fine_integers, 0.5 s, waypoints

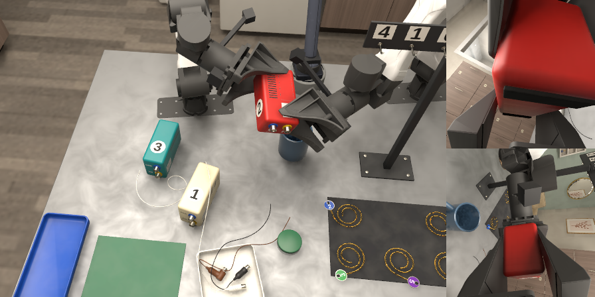R 201 -127 239, 47 82 -33, 15 29 95, 50. L 291 -135 223, 57 -81 11, -19 -26 -95, 54. Camera 785 -270 850, -57 3 -82, 7 100 -1
20090,-12667,23865,5863,22565,16030,5032,29125,-13504,22336,-8759,17579,-21626,5420

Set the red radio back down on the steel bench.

20081,-12670,23858,5863,22565,16030,4559,28850,-13050,22697,-8659,17347,-21835,7452
